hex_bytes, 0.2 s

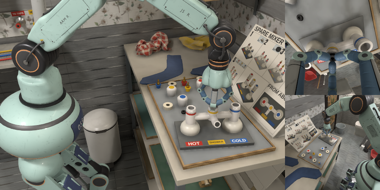R 212 519 710, 0 100 0, 68 0 -74, 13, tips 0 -14 133, 13 7 132, -13 7 132. Base. Camera 645, -3 54 84, 100 6 0

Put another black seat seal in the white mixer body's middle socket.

7FE801815800800800FFF800800800800800800800800800800800800
